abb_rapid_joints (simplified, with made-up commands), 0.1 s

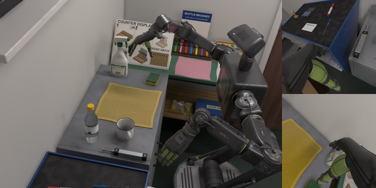R joints 103 35 -68 91 -109 98 -129, 545 -157 242, 0 0 -100, 100 0 0, 96, tips 15 -12 123, 21 106 124, 4 106 125, -13 107 122, -28 104 102. L joints 74 94 -52 120 76 -86 72, 398 439 133, 9 -22 -97, -74 -67 9, 96, tips 15 12 123, 21 -106 124, 4 -106 125, -13 -107 122, -28 -104 102. Torso joints 363. Camera 558 1366 1171, -2 -78 -62, -100 -3 6
T_ROB_R: MoveAbsJ [103.4,35.1,-67.9,90.8,-109.1,97.9,-129.3], v10, fine, tool0;
T_ROB_R: g_MoveTo 96.0;
T_ROB_R: Set_thumb [14.9,-12.0,123.1];
T_ROB_R: Set_index [21.1,105.6,124.2];
T_ROB_R: Set_middle [3.9,106.3,125.3];
T_ROB_R: Set_ring [-12.6,106.7,121.6];
T_ROB_R: Set_little [-28.2,104.3,102.2];
T_ROB_L: MoveAbsJ [73.8,93.7,-52.2,119.8,75.7,-85.7,72.0], v10, fine, tool0;
T_ROB_L: g_MoveTo 96.0;
T_ROB_L: Set_thumb [15.0,12.0,123.1];
T_ROB_L: Set_index [21.1,-105.6,124.2];
T_ROB_L: Set_middle [4.0,-106.2,125.3];
T_ROB_L: Set_ring [-12.6,-106.9,121.5];
T_ROB_L: Set_little [-28.2,-104.4,102.2];
Set_torso [363.3];

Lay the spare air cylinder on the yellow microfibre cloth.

T_ROB_L: MoveAbsJ [74.6,89.8,-53.0,120.6,71.9,-88.5,75.2], v200, fine, tool0;
